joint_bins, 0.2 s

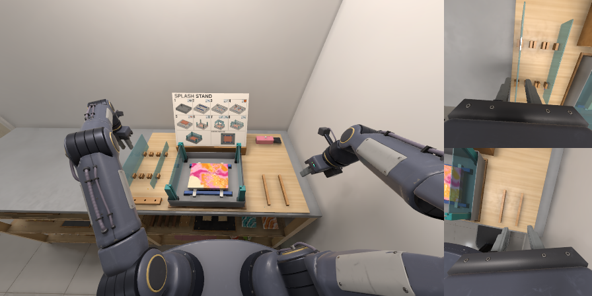R joints -104 14 -128 114 2 54 -41, 365 -329 262, 25 6 -97, 26 -97 0, 40. L joints 13 51 -29 42 5 80 -32, 580 492 174, 0 0 -100, -2 -100 0, 30. Torso joints 577. Base. Head 0 47. Camera 53 0 731, 68 0 -73, 0 -100 0

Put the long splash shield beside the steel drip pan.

128 128 128 128 128 128 128 92 129 130 128 130 128 124 128 71 128 128 128 128 128 128
